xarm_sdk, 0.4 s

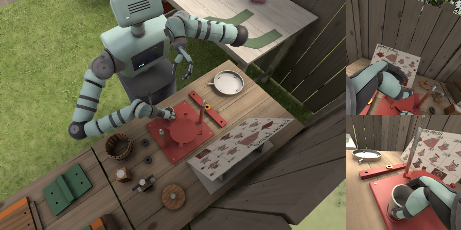R 383 -60 66, -26 43 -87, 87 50 -1, 47, tips 12 10 104, 18 70 105, 3 71 105. L 393 2 352, 34 -79 -51, -89 -45 11, 25, tips 13 -21 105, 18 -58 105, 4 -58 105. Base. Camera 789 -261 966, -38 21 -90, 57 82 -5
right.set_servo_cartesian([382.8, -60.0, 65.8, -179.3, -30.0, 119.5])
right.set_gripper_position(501)
right.move_thumb(12.4, 9.9, 104.2)
right.move_index(17.8, 69.5, 105.2)
right.move_middle(3.5, 70.5, 105.4)
left.set_servo_cartesian([392.9, 2.1, 351.9, 167.5, -58.3, -52.3])
left.set_gripper_position(263)
left.move_thumb(12.6, -20.6, 104.7)
left.move_index(17.7, -57.9, 105.3)
left.move_middle(3.5, -58.3, 105.2)
base.move(0.0, 0.0, 0.0)

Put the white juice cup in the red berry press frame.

right.set_servo_cartesian([382.9, -58.3, 57.6, -180.1, -26.1, 119.9])
right.set_gripper_position(343)
right.move_thumb(14.6, 30.8, 100.8)
right.move_index(16.8, 56.8, 103.4)
right.move_middle(3.4, 61.2, 103.3)
left.set_gripper_position(259)
left.move_thumb(12.8, -20.6, 104.7)
left.move_index(17.7, -57.7, 105.5)
left.move_middle(3.5, -58.4, 105.2)
